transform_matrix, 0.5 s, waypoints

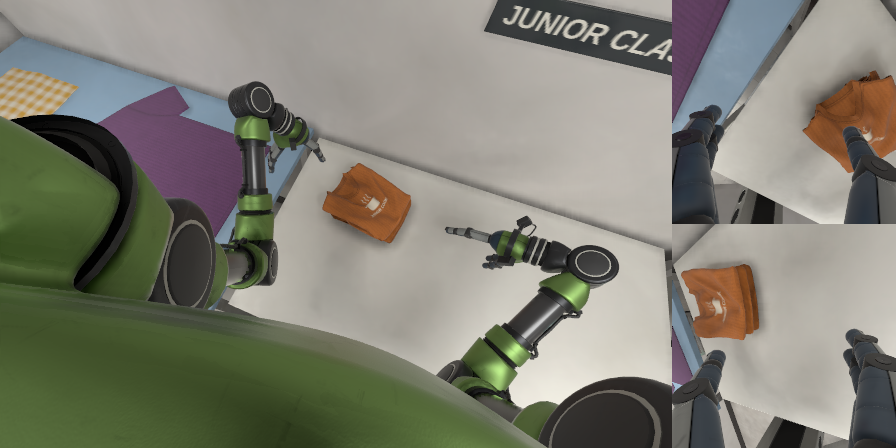R 447 -209 194, 17 43 -89, -11 -89 -45, 126, tips 0 -74 146, 12 74 147, -12 73 147. L 504 315 219, -1 1 -100, 55 -84 -1, 126, tips 0 75 145, 12 -74 147, -12 -74 146. Base. Camera 88 23 883, 38 15 -91, 38 -93 0
right matrix: 0.980 -0.106 0.171 0.447 -0.171 -0.888 0.426 -0.209 0.106 -0.447 -0.888 0.194; gripper: 0.126; thumb: 0.000 -0.074 0.146; index: 0.012 0.074 0.147; middle: -0.012 0.073 0.147
left matrix: 0.838 0.546 -0.006 0.504 0.546 -0.838 0.011 0.315 0.001 -0.012 -1.000 0.219; gripper: 0.126; thumb: 0.000 0.075 0.145; index: 0.012 -0.074 0.147; middle: -0.012 -0.074 0.146
base: 0.000 0.000 0.000

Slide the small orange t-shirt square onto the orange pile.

right matrix: 0.980 -0.106 0.168 0.439 -0.169 -0.892 0.420 -0.223 0.105 -0.440 -0.892 0.201; index: 0.012 0.073 0.147
left matrix: 0.858 0.513 -0.001 0.483 0.513 -0.858 0.001 0.328 0.000 -0.002 -1.000 0.222; thumb: 0.000 0.074 0.145; index: 0.012 -0.074 0.146; middle: -0.012 -0.073 0.147
